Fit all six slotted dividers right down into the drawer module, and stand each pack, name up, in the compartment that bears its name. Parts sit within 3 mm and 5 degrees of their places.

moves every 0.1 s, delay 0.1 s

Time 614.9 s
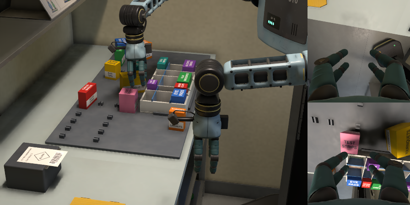C527 R483674640508600498516501599049t519468631i519532631m481533631r481468631e521608705 L529669505500600500506500600048t519532631i519468631m481468631r481532631e605603505

R448500515499566498500
R448500515498565498500
R448499515498565499500
R448499515498566499500
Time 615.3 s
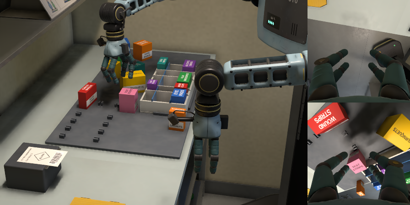C527 R467674644508599491575500566049t519468631i519532631m481533631r481468631e519609701 L529669506500600500506500600048t519532631i519468631m481468631r481532631e605603505

R449499514498565500500
R451500514497563500500
R455500513497558501500
R464499510498547501500
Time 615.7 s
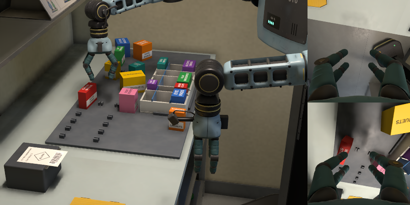C527 R451674648501599486600499504049t519468631i519532631m481533631r481468631e517610696 L529669506500600500506500600048t519532631i519468631m481468631r481532631e605603505

R475499507499534501500
R485499504500520501500
R493499502500510501500
hold
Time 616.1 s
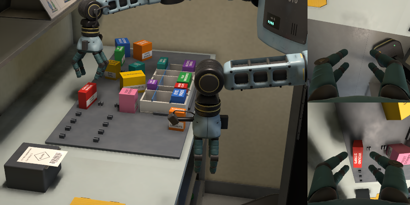C527 R443674650496599485595499468049t519468631i519532631m481533631r481468631e515610690 L529669506500600500506500600048t519532631i519468631m481468631r481532631e605603505

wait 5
R502499500
hold
hold
hold
R503509500t500502500i500497500m500497500r500503500
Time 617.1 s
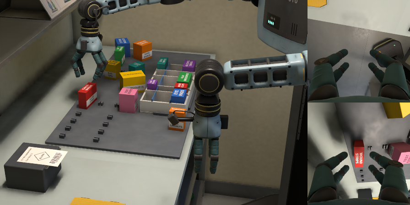C527 R442674650495599485594500467049t519468631i519532631m481533631r481468631e515610690 L529669506500600500506500600048t519532631i519468631m481468631r481532631e605603505

R503518500t500505499i500493499m500492499r500507499
R503525500t500502500i500498500m500498500r500502500
R502525500t500505499i500493499m500493499r500507499
R502520501t500501500i500498500m500498500r500502500
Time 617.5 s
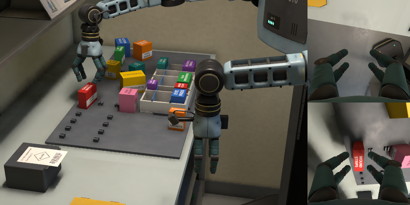C527 R443679650495599485594500467041t519471631i519529631m481528631r481472630e515612689 L529669506500600500506500600048t519532631i519468631m481468631r481532631e605603505

R502514501t500504499i500493499m500493499r500506499
R502508500500500501500t500500501i500502501m500502501r500498501
hold
hold
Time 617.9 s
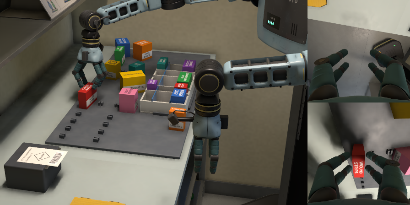C527 R443683650495599485594500467036t519473631i519525631m481525631r481475631e515614688 L529669506500600500506500600048t519532631i519468631m481468631r481532631e605603505

Rm500502500
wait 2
Rt500506500i500494500m500494500r500505500
R501500501
Rt500506500i500494500m500494500r500505500
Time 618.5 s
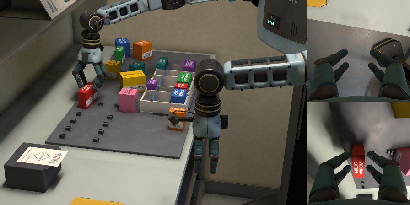C527 R443684650494599485594500467033t519476631i519525631m481525631r481475631e515614689 L529669506500600500506500600048t519532631i519468631m481468631r481532631e605603505

Rt500506500i500494500m500494500r500505500
Rt500501500i500499500m500497500r500505500
R502497500t500503499i500496499m500497499r500502499
R502491500t500506498i500491497m500492497r500507498
R503480500500498500500
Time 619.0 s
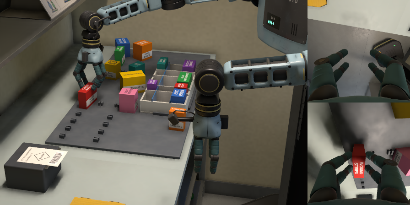C527 R443684650494599485594500467027t519479632i519522632m481522632r481478631e515614689 L529669506500600500506500600048t519532631i519468631m481468631r481532631e605603505

R507462501500492500500
R512447502500482500500
R521443504500468500500
R528448506500456500500e506480522
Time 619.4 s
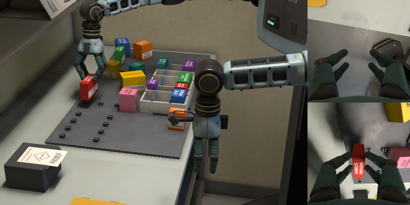C527 R444673650496599485597501476026t519479631i519521631m481521631r481478631e515611692 L529669506500600500506500600048t519532631i519468631m481468631r481532631e605603505

R534464507500446500500e506484521
R537479507500440499500
R539491507500437499500
R539496507500435499500
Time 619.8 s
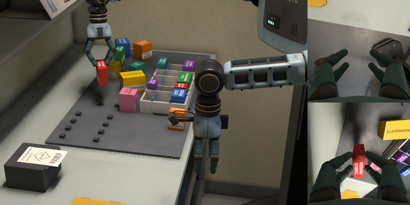C527 R454662652504599485596501529026t519479631i519521631m481521631r481478631e518605699 L529669506500600500506500600048t519532631i519468631m481468631r481532631e605603505

R540498507500435499500
R540499506500435499500
R540499506500435499500
R540500506500435499500
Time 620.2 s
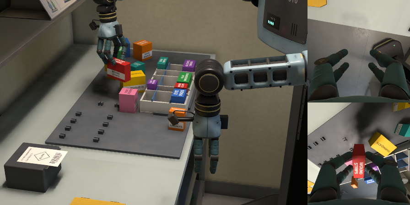C527 R465662654512599491557500582026t519479631i519521631m481521631r481478631e520605705 L529669506500600500506500600048t519532631i519468631m481468631r481532631e605603505

R540500506500435499500
R540500507500435499500
R541499507501435499500
R541499506500435499500
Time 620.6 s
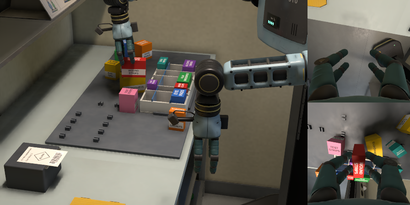C527 R477662657515599501493500600026t519479631i519521631m481521631r481478631e523605710 L529669506500600500506500600048t519532631i519468631m481468631r481532631e605603505

R541499506501435500500
R541500506500436499500
R540500506500437499500
R538500507500440499500
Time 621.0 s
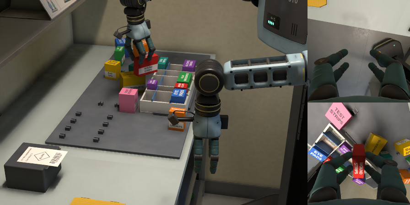C527 R489662659511599511432499574026t519479631i519521631m481521631r481478631e527605715 L529669506500600500506500600048t519532631i519468631m481468631r481532631e605603505

R533500506500448499500
R526501505501459499500
R518503503501474499500
R510505501
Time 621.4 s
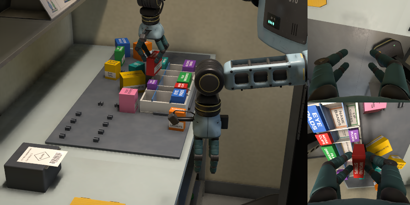C527 R498662661504599515404499529026t519479631i519521631m481521631r481478631e531604720 L529669506500600500506500600048t519532631i519468631m481468631r481532631e605603505

R505504500500494499500
hold
hold
hold
